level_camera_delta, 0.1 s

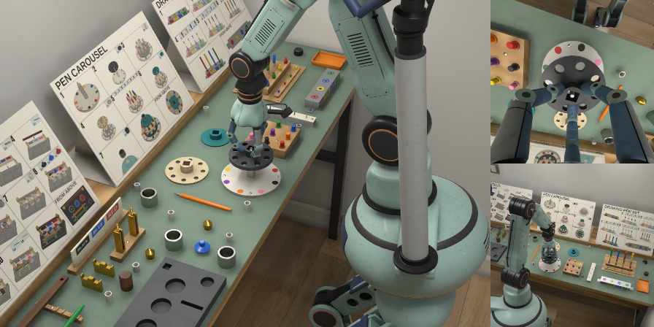R 14 1088 1465, 1 100 1, -61 2 -79, 28, tips 0 -22 146, 19 12 146, -18 11 146. Base. Camera 1187, 0 61 79, 100 0 0

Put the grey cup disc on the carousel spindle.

R500504500500500500486t500513494i483490492m516492492 B500500500
